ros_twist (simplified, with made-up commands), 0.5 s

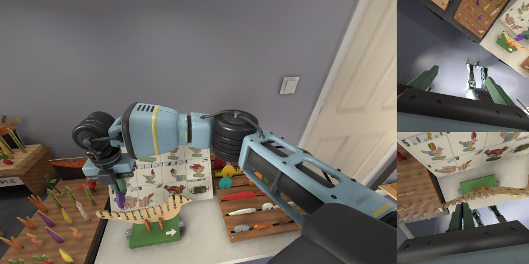R 519 15 203, 0 0 -100, -34 -94 0, 5. L 344 305 460, 0 0 -100, 0 -100 0, 110. Base. Head -28 32. Camera 143 -42 599, 74 -40 -53, -48 -88 0

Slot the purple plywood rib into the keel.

right_twist: {linear: {x: 0.002, y: 0.003, z: -0.031}, angular: {x: 0.00, y: 0.00, z: 0.00}}
right_gripper: {position: 0.000}
left_twist: {linear: {x: 0.000, y: 0.000, z: 0.000}, angular: {x: 0.00, y: 0.00, z: 0.00}}
left_gripper: {position: 0.110}
cmd_vel: {linear: {x: 0.000, y: 0.000}, angular: {z: 0.000}}
head: {pan: 0.00, tilt: 0.00}
